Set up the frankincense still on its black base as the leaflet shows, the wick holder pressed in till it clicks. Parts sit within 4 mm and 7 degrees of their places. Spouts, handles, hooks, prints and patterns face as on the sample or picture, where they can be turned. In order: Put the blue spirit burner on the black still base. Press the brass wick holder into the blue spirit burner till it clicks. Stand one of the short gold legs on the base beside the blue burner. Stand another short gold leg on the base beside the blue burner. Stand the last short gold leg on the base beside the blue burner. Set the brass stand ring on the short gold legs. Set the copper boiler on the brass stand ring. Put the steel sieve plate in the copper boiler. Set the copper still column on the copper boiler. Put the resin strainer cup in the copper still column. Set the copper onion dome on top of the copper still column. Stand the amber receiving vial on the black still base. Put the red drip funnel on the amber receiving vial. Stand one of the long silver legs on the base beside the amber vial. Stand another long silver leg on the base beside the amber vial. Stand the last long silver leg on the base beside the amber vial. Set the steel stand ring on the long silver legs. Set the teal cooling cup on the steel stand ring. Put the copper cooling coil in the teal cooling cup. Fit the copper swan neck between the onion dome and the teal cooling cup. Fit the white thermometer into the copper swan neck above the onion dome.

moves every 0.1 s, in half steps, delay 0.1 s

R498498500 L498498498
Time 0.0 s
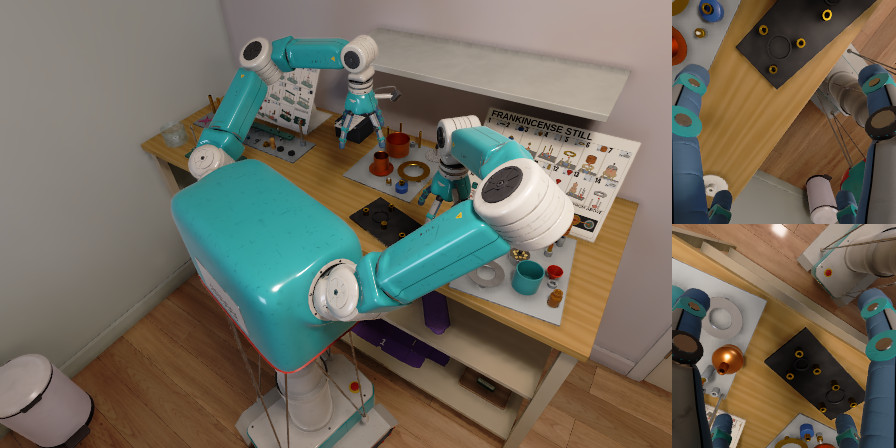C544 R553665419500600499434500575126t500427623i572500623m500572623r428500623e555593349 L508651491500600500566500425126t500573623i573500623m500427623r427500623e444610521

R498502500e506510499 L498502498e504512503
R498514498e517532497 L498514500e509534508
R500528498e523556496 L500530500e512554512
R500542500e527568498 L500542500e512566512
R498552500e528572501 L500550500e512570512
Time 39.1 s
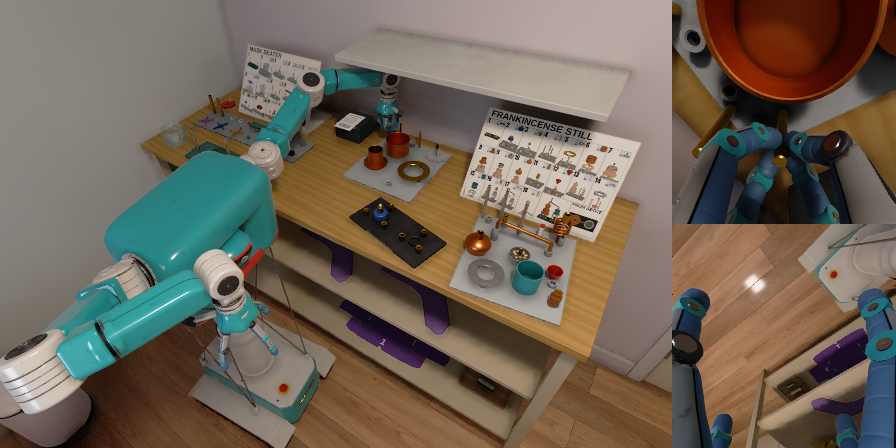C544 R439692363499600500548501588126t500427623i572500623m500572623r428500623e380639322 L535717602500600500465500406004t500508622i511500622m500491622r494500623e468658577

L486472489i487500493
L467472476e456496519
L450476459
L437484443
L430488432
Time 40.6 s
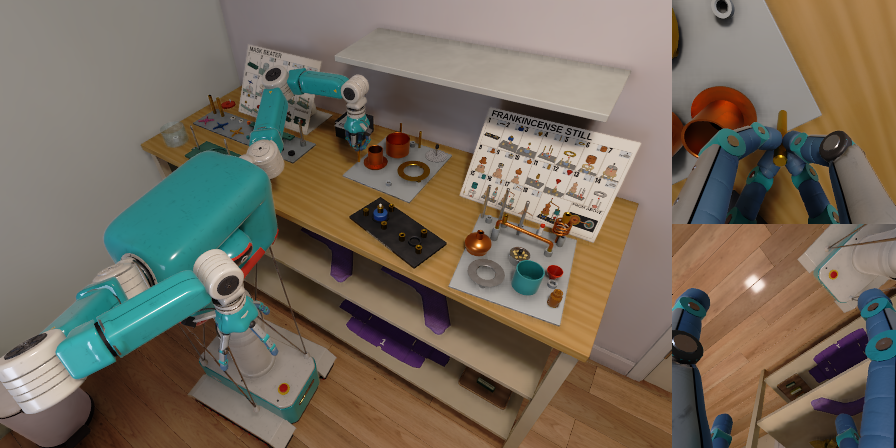C544 R439692363499600500548501588126t500427623i572500623m500572623r428500623e380639322 L505702549500600501465501406004t500508622i511500622m500491622r494500623e443656583

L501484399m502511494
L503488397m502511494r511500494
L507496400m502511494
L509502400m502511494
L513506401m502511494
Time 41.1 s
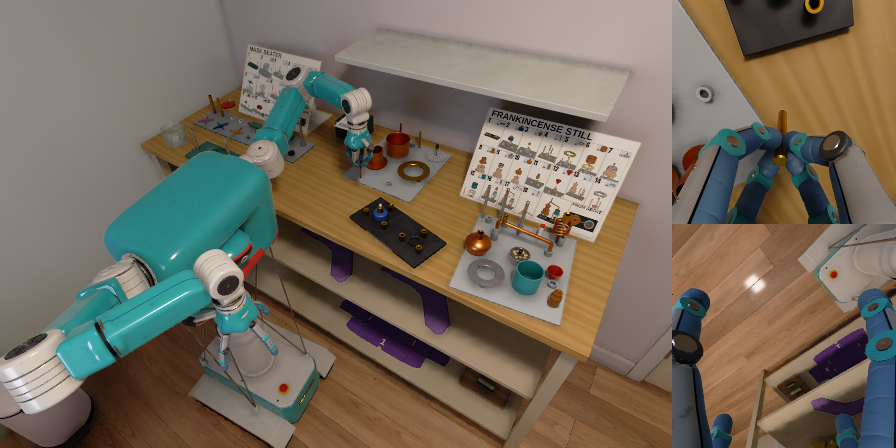C544 R439692363499600500548501588126t500427623i572500623m500572623r428500623e380639322 L506699521500600501465501406004t500508622i511500622m500491622r493500623e463654578

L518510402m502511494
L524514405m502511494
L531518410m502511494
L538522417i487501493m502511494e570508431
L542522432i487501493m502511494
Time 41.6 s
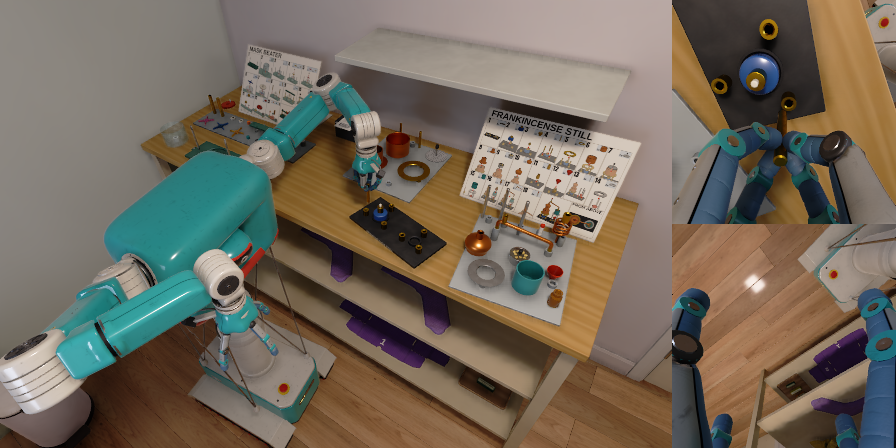C544 R439692363499600500548501588126t500427623i572500623m500572623r428500623e380639322 L512703494500600501465501406004t500508622i511500622m500491622r493500623e488656561

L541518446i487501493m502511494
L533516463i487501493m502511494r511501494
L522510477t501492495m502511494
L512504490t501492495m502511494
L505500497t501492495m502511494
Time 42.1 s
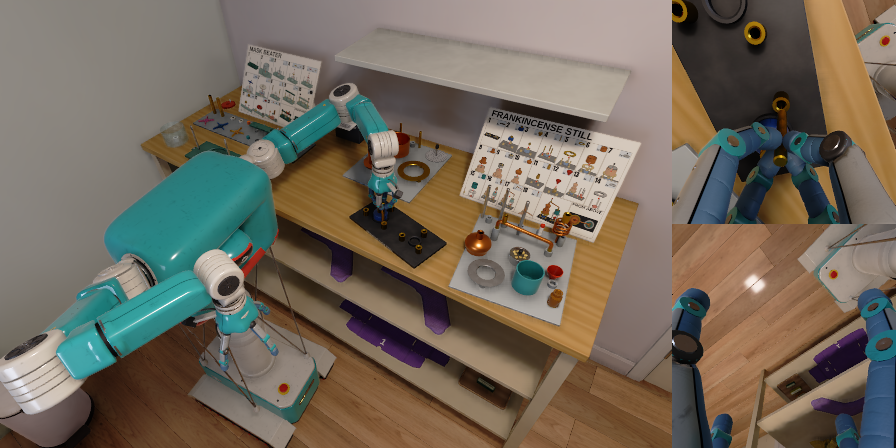C544 R439692363499600500548501588126t500427623i572500623m500572623r428500623e380639322 L522709481500600501465501406004t500508622i511500622m500491622r493500623e499659549

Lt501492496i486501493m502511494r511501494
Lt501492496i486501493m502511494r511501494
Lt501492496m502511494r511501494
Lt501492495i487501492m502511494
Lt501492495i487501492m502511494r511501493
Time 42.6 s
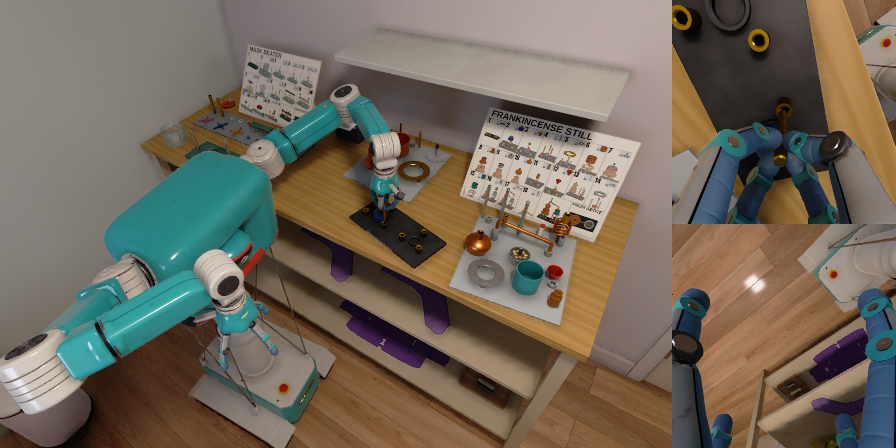C544 R439692363499600500548501588126t500427623i572500623m500572623r428500623e380639322 L523709480500600501465501406004t500508622i511500623m500491622r493500623e499659548

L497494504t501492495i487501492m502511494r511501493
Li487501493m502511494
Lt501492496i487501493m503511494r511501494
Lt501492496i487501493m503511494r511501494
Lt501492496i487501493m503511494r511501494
